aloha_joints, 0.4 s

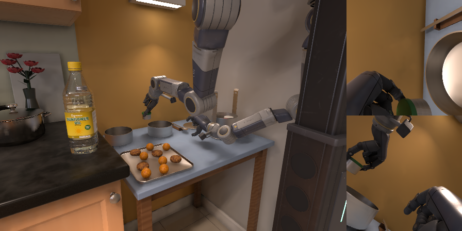R joints -20 10 -35 50 -119 -49 136, 507 69 72, 80 19 -57, 56 14 82, 46, tips 15 5 124, 15 88 126, 6 44 74, -10 40 66, -22 39 59. L joints -12 32 26 65 -9 -46 -53, 659 273 131, 26 48 -84, -88 48 0, 30, tips 15 -15 124, 15 -76 125, 6 -44 65, -10 -40 58, -21 -41 53. Torso joints 697. Base. Camera -395 501 403, 91 -33 -26, -35 -94 0
[-0.211, 0.554, 0.462, 1.139, -0.160, -0.802, -0.932, 0.32, 0.015, -0.015, 0.124, 0.015, -0.076, 0.125, 0.006, -0.044, 0.065, -0.010, -0.040, 0.058, -0.021, -0.041, 0.053, -0.344, 0.168, -0.617, 0.880, -2.085, -0.861, 2.373, 0.48, 0.015, 0.005, 0.124, 0.015, 0.088, 0.126, 0.006, 0.044, 0.074, -0.010, 0.040, 0.066, -0.022, 0.039, 0.059, 0.697, 0.000, 0.000, 0.000]

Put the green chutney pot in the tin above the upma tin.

[-0.422, 0.508, 0.442, 1.361, -0.242, -0.986, -0.791, 0.16, 0.016, -0.023, 0.123, 0.016, -0.068, 0.124, 0.007, -0.045, 0.063, -0.011, -0.042, 0.056, -0.021, -0.041, 0.051, -0.345, 0.170, -0.618, 0.876, -2.084, -0.862, 2.376, 0.48, 0.015, 0.005, 0.124, 0.015, 0.088, 0.126, 0.006, 0.043, 0.074, -0.010, 0.040, 0.066, -0.021, 0.039, 0.060, 0.697, 0.000, 0.000, 0.000]
